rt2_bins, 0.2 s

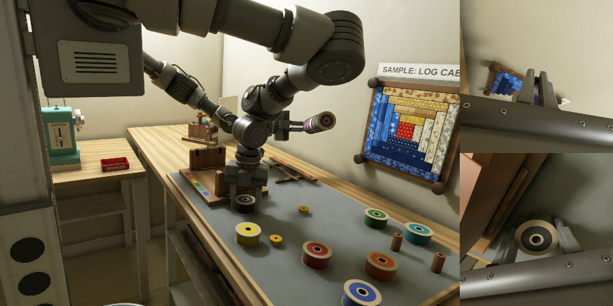R 385 -201 829, 0 0 -100, 72 -70 0, 55. L 776 -30 982, 87 -50 0, 17 29 94, 8. Base. Camera -32 -771 1206, 51 80 -31, 85 -52 4

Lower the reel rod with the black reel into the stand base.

0 130 128 139 134 124 128 149 128 128 128 128 128 128 255 128 128 128
